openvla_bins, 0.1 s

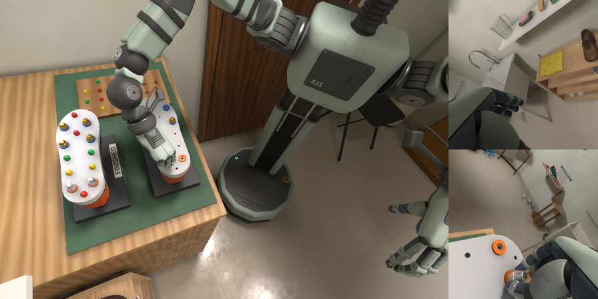R -158 28 604, -15 51 85, 71 65 -27, 3, tips 13 29 104, 14 53 105, 6 37 56, -8 34 50. L 291 146 386, -15 51 84, 38 -76 53, 81, tips 13 10 103, 18 -89 104, 3 -89 105, -11 -90 102. Base. Camera 737, 15 -52 -84

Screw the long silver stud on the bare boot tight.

129 128 128 122 149 162 0 128 128 128 128 128 128 128 128 128 128 128 128 128 128 128 128 128 128 255 128 128 128 128 128 128 128 128 128 128 128 128 128 128 128
